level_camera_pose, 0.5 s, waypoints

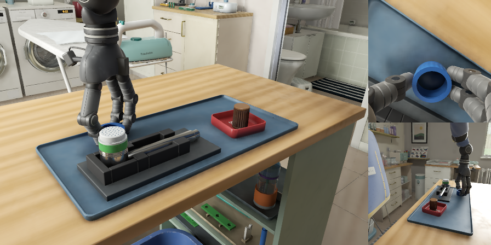R -145 289 578, 0 100 -1, 37 0 93, 44, tips 0 -33 176, 15 34 178, -15 34 178. Camera 321, 1 42 91, 100 -2 0
R464572395500600499537500593044t500500500i500500500m500500500

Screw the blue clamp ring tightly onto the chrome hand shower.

R465554390500600500510500599030t500530489i500476493m500476493
